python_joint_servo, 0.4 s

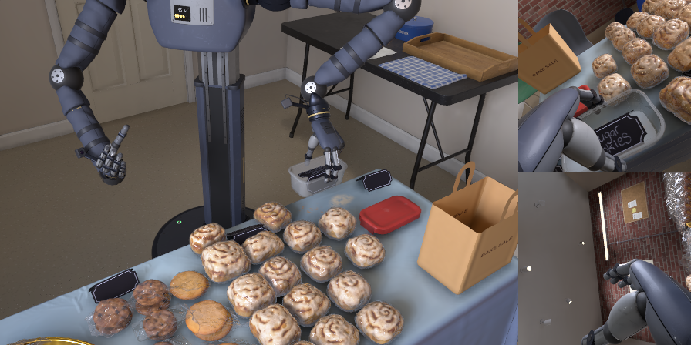R joints 31 28 -89 66 -123 -87 -57, 457 -96 238, -4 50 87, 100 8 0, 92, tips 15 -7 124, 21 100 125, 4 100 125, -12 101 122, -28 100 104. L joints 67 89 -136 133 -13 -64 142, 276 393 106, 12 -12 -99, -72 -69 -1, 83, tips 15 3 125, 24 -96 125, 6 -93 125, -10 -41 57, -22 -41 52. Torso joints 779. Camera 1399 461 835, -81 -17 -55, -21 98 1
right.servo_j([0.539, 0.493, -1.560, 1.154, -2.141, -1.525, -0.992])
right.gripper.move(0.092)
right.move_thumb(0.015, -0.007, 0.124)
right.move_index(0.021, 0.100, 0.125)
right.move_middle(0.004, 0.100, 0.125)
right.move_ring(-0.012, 0.101, 0.122)
right.move_little(-0.028, 0.100, 0.104)
left.servo_j([1.177, 1.547, -2.378, 2.321, -0.233, -1.116, 2.481])
left.gripper.move(0.083)
left.move_thumb(0.015, 0.003, 0.125)
left.move_index(0.024, -0.096, 0.125)
left.move_middle(0.006, -0.093, 0.125)
left.move_ring(-0.010, -0.041, 0.057)
left.move_little(-0.022, -0.041, 0.052)
torso.move(0.779)

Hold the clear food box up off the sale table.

right.servo_j([0.560, 0.442, -1.548, 1.145, -2.131, -1.480, -1.013])
right.move_thumb(0.015, -0.006, 0.124)
right.move_index(0.021, 0.101, 0.125)
right.move_ring(-0.012, 0.100, 0.122)
right.move_little(-0.028, 0.101, 0.104)
left.servo_j([1.328, 1.554, -2.156, 2.436, 0.133, -1.162, 2.132])
left.gripper.move(0.068)
left.move_thumb(0.016, -0.015, 0.126)
left.move_index(0.023, -0.083, 0.126)
left.move_middle(0.006, -0.087, 0.125)
left.move_ring(-0.010, -0.043, 0.056)
left.move_little(-0.022, -0.042, 0.051)
